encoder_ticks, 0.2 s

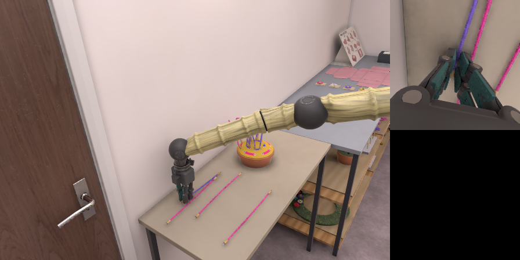R joints 77 -12 71 24 99 73 133, 946 164 18, 0 -1 -100, -99 11 0, 10. Torso joints 744. Base. Camera 282 865 847, 56 -68 -48, -79 -61 -8
2927,1911,2861,2322,3174,2874,3562,10,744,0,0,2048

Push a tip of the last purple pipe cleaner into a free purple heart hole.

2927,1910,2861,2320,3174,2874,3561,22,744,0,0,2048
